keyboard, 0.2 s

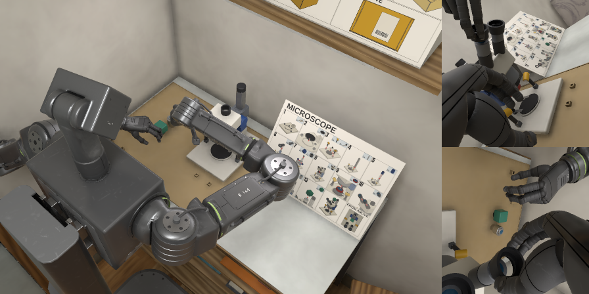R -98 1003 909, 45 67 59, -89 37 26, 34, tips 13 16 104, 20 62 106, 4 62 105, -9 36 47, -18 35 42. L -237 1121 925, 42 91 0, -91 42 0, 38, tips 12 -14 105, 20 -65 105, 5 -65 105, -8 -34 55, -18 -32 50. Base. Camera 1278, 0 78 62, 100 0 0

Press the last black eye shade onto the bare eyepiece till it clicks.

R> d2 f3 w2 q1 j1 x15
